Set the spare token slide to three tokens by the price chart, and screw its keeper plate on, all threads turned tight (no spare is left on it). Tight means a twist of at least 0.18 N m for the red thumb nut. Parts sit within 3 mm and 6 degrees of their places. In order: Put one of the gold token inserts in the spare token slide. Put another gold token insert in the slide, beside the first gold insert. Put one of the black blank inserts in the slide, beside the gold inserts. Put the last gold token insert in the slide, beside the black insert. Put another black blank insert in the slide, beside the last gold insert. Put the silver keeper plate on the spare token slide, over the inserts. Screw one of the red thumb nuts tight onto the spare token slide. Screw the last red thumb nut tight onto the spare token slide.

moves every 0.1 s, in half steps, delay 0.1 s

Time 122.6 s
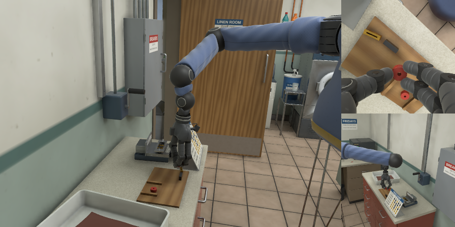C518 R514637516491600500539504408013t500481676i515517677m485515677e563517608

R471444585501538521500
R463464597499540513500
R458480605496538500500
R456490606494536490500e545488526
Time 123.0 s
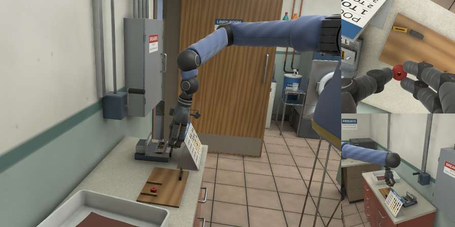C518 R507624533477597505512508401013t500481676i515517677m485515677e577511619

R458502605492530479500
R457516603490524473500
R463538590491516475500
R470554569496508483500
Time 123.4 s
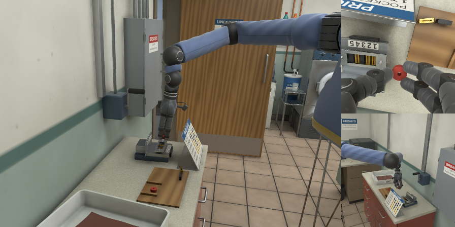C518 R498626556492600502490502401013t500481676i515517677m485515677e583510622

R484564541499502491500
R495556518e485520491
R500538504e492512495
hold
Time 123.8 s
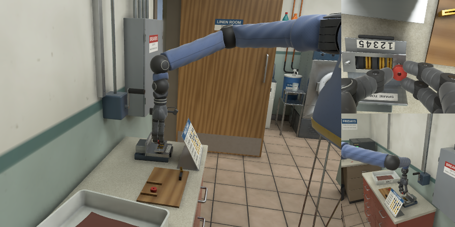C518 R494638567501600500486500401013t500481676i515517677m485515677e580514620

hold
hold
hold
R501502494
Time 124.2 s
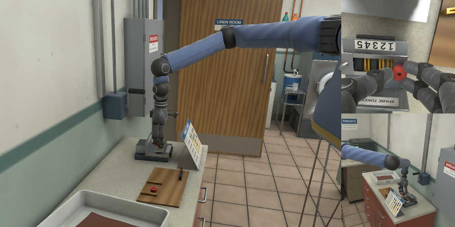C518 R494640567500600500487500401013t500481676i515517677m485515677e579514620

R500506493
R501506494
R502504496
R503502498
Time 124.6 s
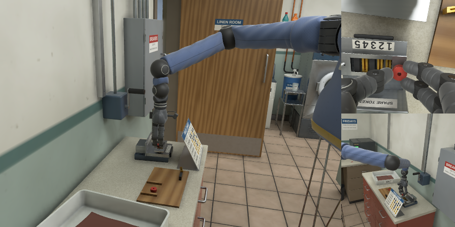C518 R494642566500600500487500401013t500481676i515517677m485515677e579515619

R503502498
R503504498
R502506496
hold
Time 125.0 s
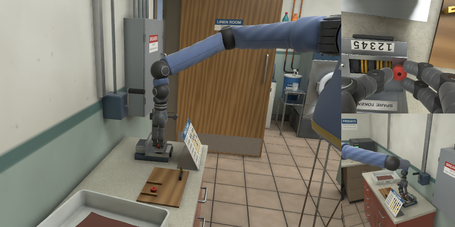C518 R494643566500600500487500401013t500481676i515517677m485515677e579516619

hold
Rt500506498i500495499m500496499
hold
hold
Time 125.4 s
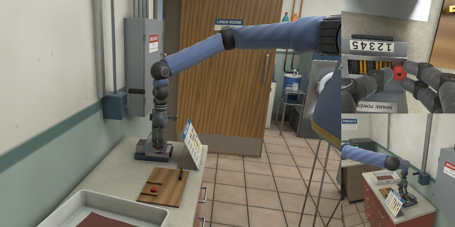C518 R494644566500600500487500401013t500481676i515517677m485515677e578516619

R502502499t500507498
R502506499
R502506499
R501504497
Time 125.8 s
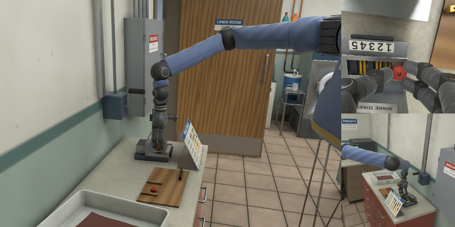C518 R494645566500600500487500401013t500480676i515517678m485515678e578516619

R502504496500506500500t500508497i500494498m500494498
R503504498500518500500t500509497i500493498
R503504498500548500500t500511496i500493497m500493497
R503502498500578500500e503512501
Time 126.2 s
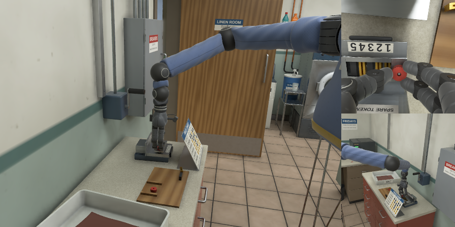C518 R494645566500600500481500402013t500480676i515517677m485515678e578517619

R503502498500594500500
R503502498500598500500t500510496m500494498
R502502496498600501500e503512501
R502502496498600501500
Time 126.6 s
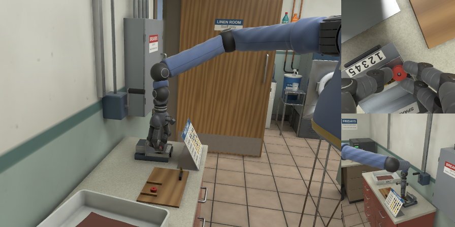C518 R494646566500600500434500425012t500480676i515516677m485514677e579519619

R502502496500598500500
R502502496499598498500
R502502496498600501500e502514499
R502502496498600501500
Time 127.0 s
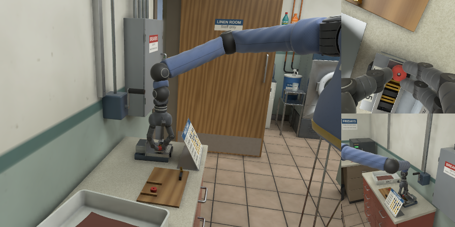C518 R494646566500600500400500495012t500480676i515516677m485514677e580522619

R502502496500590500500
R501502497500574500500
R501502497500550500500
R501502497500524500500
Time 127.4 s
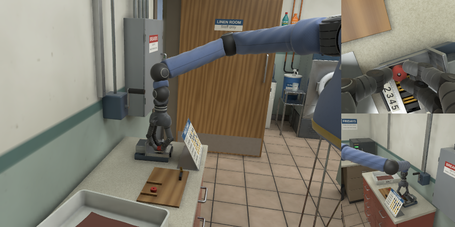C518 R494646566500600500414500551012t500480676i515516677m485514677e580524619

hold
hold
R502500496500510500500t500508498i500495499m500496499e497496499
R502498496500516500500t500503499i500498499m500499499
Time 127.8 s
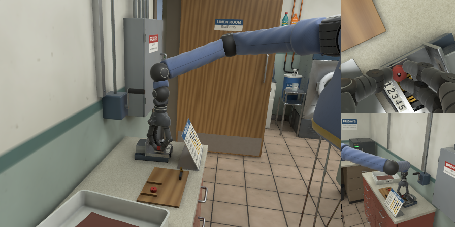C518 R494646566500600500423500564012t500480676i515516677m485514677e580524619

R502494496501502502500t500499500i500501500m500501500
R502492496501480502500t500498500i500502500m500502500
R503488498500446500500t500497500i500503500m500503500
R503484498500418500500t500497500
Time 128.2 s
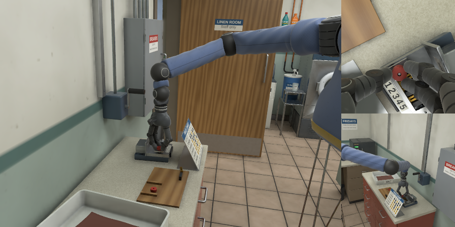C518 R494645566500600500423500563016t500479676i515518677m485516677e580523620

R503484498501404502500t500499500e498484501
R503486501501402502500t500499500i500502500m500504500
R501486502502402499500i500503500m500505500
R503492501502402499500i500503501
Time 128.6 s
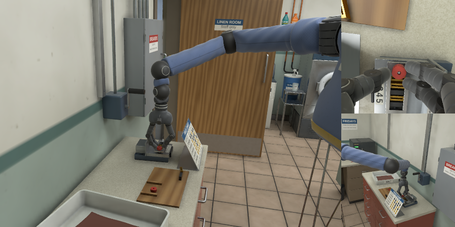C518 R494643566499600500400499504021t500476676i515520677m485519677e581520620

R503494501500402500500t500499501m500503501e493490497
R503498501500402500500
R500496500501400502500
R500496500501402502500
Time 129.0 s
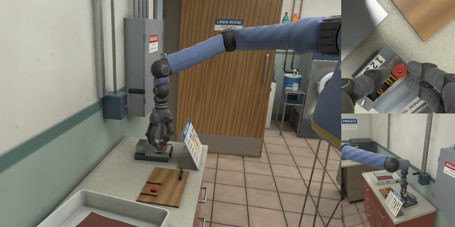C518 R494642566500600500422500437026t500475677i515523678m485524678e580518620

R500496500503402501500e493488497
R499498498503402501500
R498496497502402499500
R501496497500402500500e493488497
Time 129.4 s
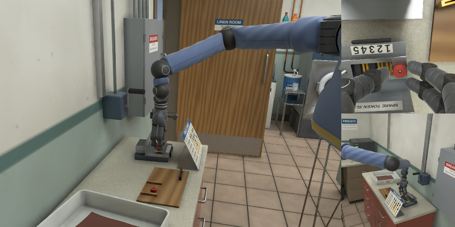C518 R494642567500600500483500401026t500475677i515523678m485524678e579516620

R501496497500402500500
R501496497501400502500
R500498496501402502500
R500498496500402500500e492490495
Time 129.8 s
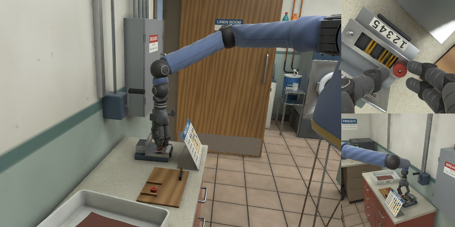C518 R493642567500600500552500415026t500475677i515523678m485524678e578513619

R500496496502402499500
R500494496503402501500
R504498495501402502500
R504496495500402500500e492486495
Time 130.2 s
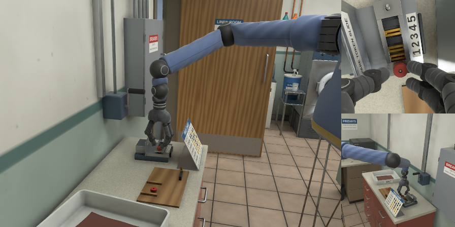C518 R493642566500600500595500470026t500475677i515523678m485524678e576511618

R502496496500402500500
R502496496501402502500
R504500495501402502500
R504496495500402500500e491486496
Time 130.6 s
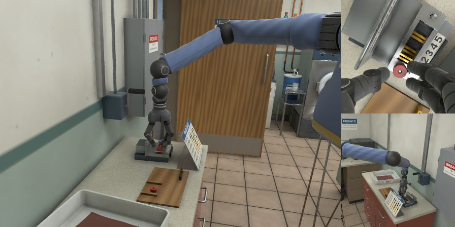C518 R493642566500600500592500540026t500475677i515523678m485524678e576508618

R504494495500402500500
R505494497501402502500
R505496497501402502500
R505502497502402499500e490490495
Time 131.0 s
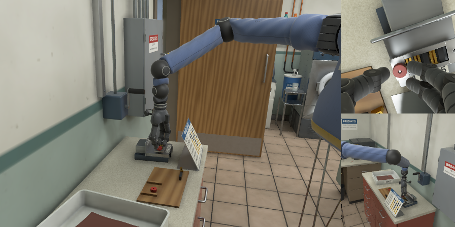C518 R493642565500600500551500586026t500475677i515523678m485524678e575505617

R503504498502402499500
R503504498500416500500e491488494
R504506500500434500500
R503502498501460502500
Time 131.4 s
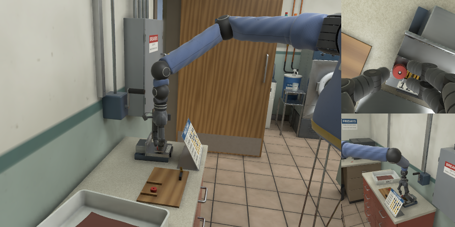C518 R494643565500600500482500598026t500475677i515523678m485524678e573503616

R502498499501484502500
hold
R502496499500500500500
hold
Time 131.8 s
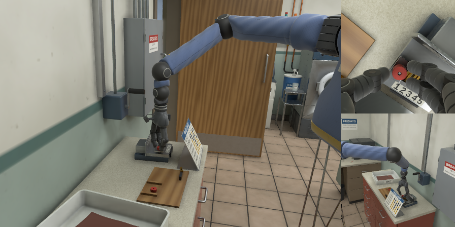C518 R494644565500600500459500591026t500475677i515523678m485524678e573502616

Rt500504500i500497500m500497500
R502500496t500506500i500495500m500494500
R502506496t500506500i500495500
R502506496500510500500t500506500i500495500m500494500
R501500497500524500500t500501500i500495500m500499500
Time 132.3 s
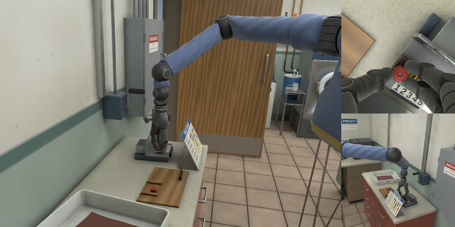C518 R494645565500600500459500591017t500480677i515520678m485520678e573502616

R501498497500552500500t500504498i500497499m500496499
R501500497500580500500t500509496i500495498m500493497
R501498497500596500500t500513495i500493497m500489496e502516503
R502498499500600500500t500512495i500493497m500490496
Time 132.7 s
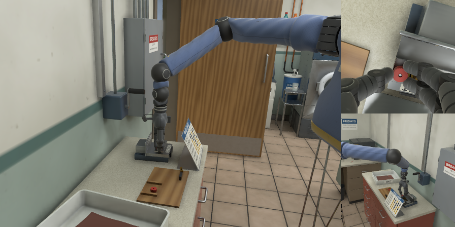C518 R494646565500600500502500600014t500482677i515517678m485519678e573505616

R502498499500600500500t500512495i500492497
R502496499498602501500
R502496499498602501500e505518504
R502496499500602500500
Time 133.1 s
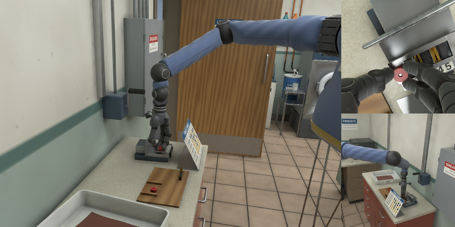C518 R493646565500600500569500572013t500482676i515517678m485518678e574508617

R502496499499600498500
R502496499499600498500e500516500
R504496500500600500500
R504496500500602500500
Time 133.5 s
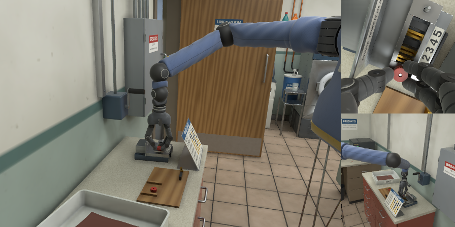C518 R493646566500600500599500517013t500482676i515517678m485518678e575511617

R504496500498600501500e504514502
R504496500500600500500
R503496498500602500500
R503496498500602500500
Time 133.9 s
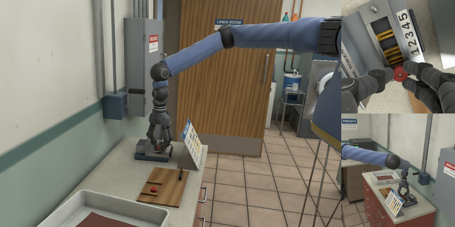C518 R493646567500600500579500439013t500482676i515517678m485518678e577514618

R505496497498602501500e504510502
R505496497498602501500
R505496497500600500500
R504496495499600498500
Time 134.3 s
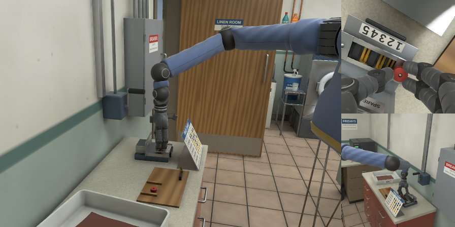C518 R494646567500600500525500403013t500482676i515517677m485518678e578516619

R504496495497600499500
R504496495498598501500e503508501
R504496495500598500500
R502496496500598500500
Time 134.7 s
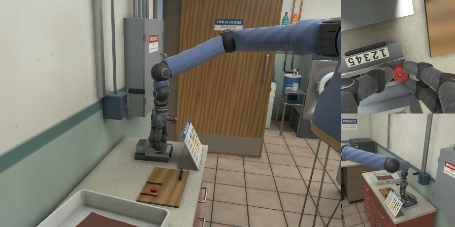C518 R494646567500600500447500415013t500482676i515517677m485518678e580519620

R502496496500598500500
R501496494500596500500
R501496494498596501500e503508501
R501496494498598501500
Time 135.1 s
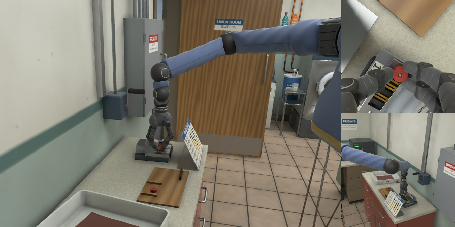C518 R495646566500600500408501462013t500482676i515517677m485518678e580522620

R501496494500598500500
R500496496500596500500
R501496497500588500500e503508501
R501496497500574500500
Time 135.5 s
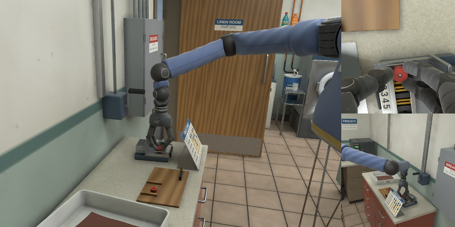C518 R495646565500600500408500539013t500482676i515517677m485518678e580524620

R501496497500548500500
R502496499500522500500
hold
Rt500511496i500494498m500493498
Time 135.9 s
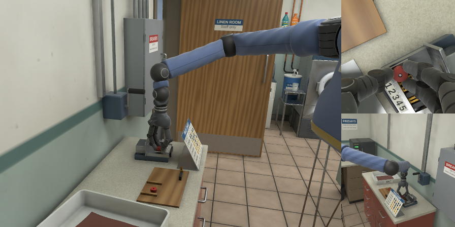C518 R494646565500600500423500564013t500482676i515517678m485518678e580525619

Rt500512496m500492498
R502496499501504502500t500506498i500497499m500496499
R502496499501512502500t500500499i500499500m500500499
R502494499500506500500t500499500i500501500m500501500
R502492499500490500500t500498500i500503500m500503500
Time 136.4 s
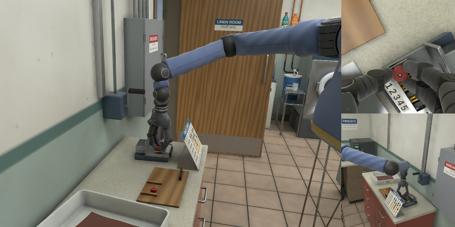C518 R494646565500600500426500567014t500481677i515517678m485518678e581525620

R503488498500462500500t500497500i500504500m500504500
R504484500500430500500e498486501
R504484500500408500500t500498500m500501500e498484501
R502486499501402502500i500502500e497490499
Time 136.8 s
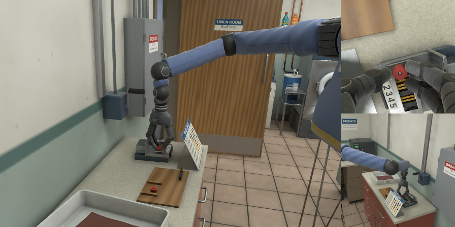C518 R494644566500600500407500537022t500477677i515521678m485522678e581523620

R502488499503402501500t500499500m500501500e497490499
R503490501502402499500e493492497
R503494501500402500500m500501500e497492499
R500496500500404500500
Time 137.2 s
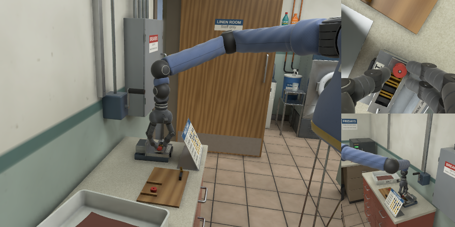C518 R494642566500600500406500467024t500476677i515522678m485523678e581521620

R502496499501402502500
R502496499503402501500e493492497
R500496500502402499500
R499496498500402500500
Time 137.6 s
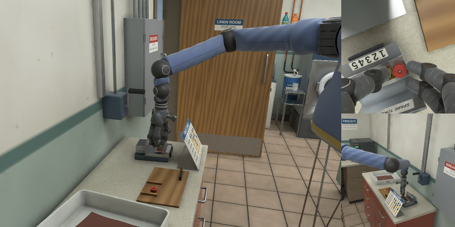C518 R494642566500600500451500413024t500476677i515523678m485523678e580519620

R499496498500402500500e493490497
R499496498501402502500
R498496497501402502500
R502498496503404501500e492492495
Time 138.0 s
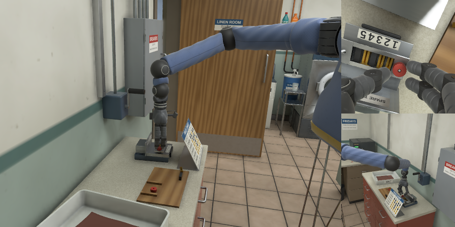C518 R493642567500600500520500402024t500476677i515523678m485523678e579516620

R501496497502402499500
R500496496500402500500
R501498494500402500500e496490498
R501496494501402502500
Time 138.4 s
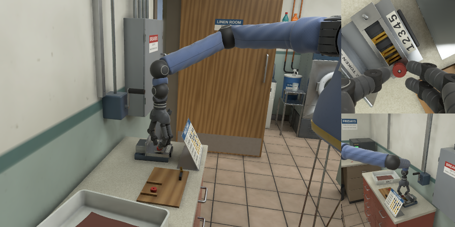C518 R493642566500600500579500439024t500476677i515523678m485523678e578514619

R500494496501402502500
R502496496501402502500e493492497
R502496496500400500500
R504496495500398500500
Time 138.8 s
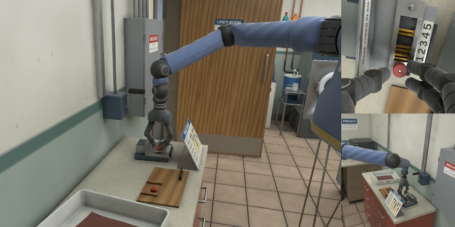C518 R493642566500600500600500506024t500476677i515523678m485523678e577511618

R504496495503398501500e490488495
R502496496501398502500
R504496495500398500500
R505498497500398500500e492484495
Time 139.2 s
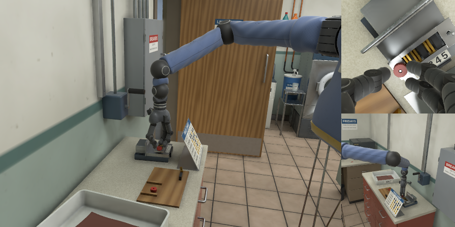C518 R493642565500600500576500565024t500476677i515523678m485523678e576509618

R505498497501398502500
R505500497501400502500
R505502497500402500500
R503504498502412499500
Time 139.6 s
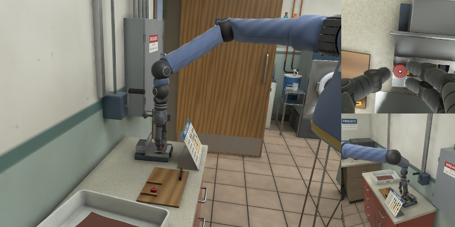C518 R494643565500600500503500600024t500476677i515523678m485523678e575506617

R503506498503428501500e492494495
R503504498501454502500
R502498499500480500500
hold
